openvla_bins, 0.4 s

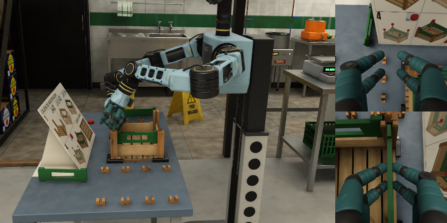R -230 71 1595, 4 98 -21, -100 2 -9, 2, tips 19 -11 129, 19 8 128, -19 9 129, -19 -10 129. L -231 36 1402, -52 83 20, -11 -30 95, 21, tips 19 18 131, 19 -19 131, -19 -19 131, -19 18 131. Base. Camera 665, 2 -95 -30

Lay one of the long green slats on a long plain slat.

128 128 128 128 128 128 18 128 124 129 128 134 130 128 135 130 128 121 131 128 128 128 128 128 128 47 128 128 128 128 128 128 128 128 128 128 128 128 128 128 128
